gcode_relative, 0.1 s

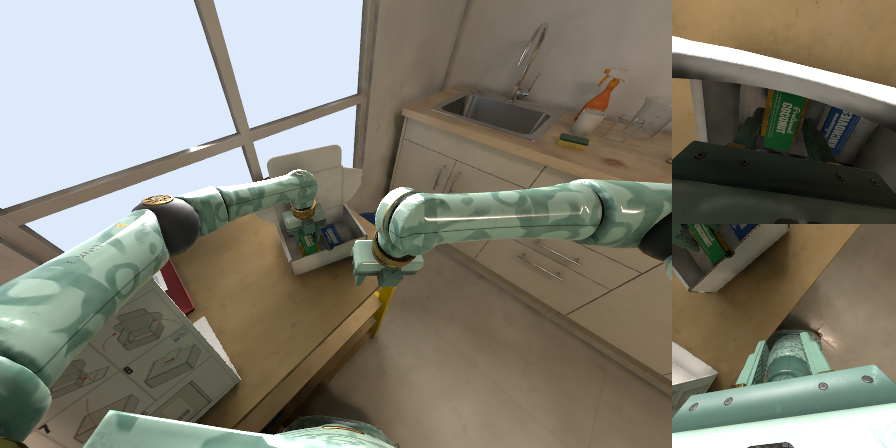R 389 -38 968, 13 13 -98, 19 -98 -11, 45. L 581 149 836, -1 0 -100, 49 -87 0, 53. Base. Camera 141 9 1388, 68 8 -73, 11 -99 0

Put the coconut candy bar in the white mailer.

T2 G91 G1 X0.0 Y0.7 Z22.3
